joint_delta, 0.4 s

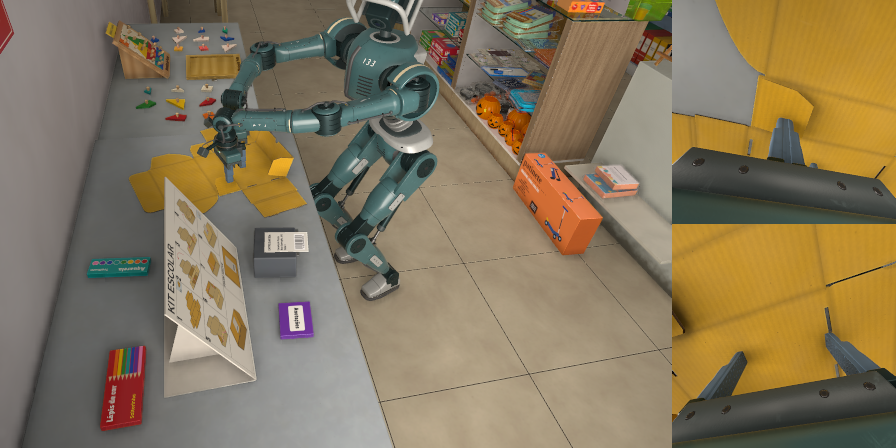R joints 84 13 -91 66 -95 85 -125, 548 -50 15, 1 0 -100, -2 -100 0, 109. L joints 86 4 -94 36 91 -84 37, 620 83 25, 0 0 -100, 7 -100 0, 0. Torso joints 288. Base. Camera 987 1356 972, -40 -65 -65, -88 47 7

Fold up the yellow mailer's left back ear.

R498508498510504503496462 L520528492539514492510540 T505 B500500500
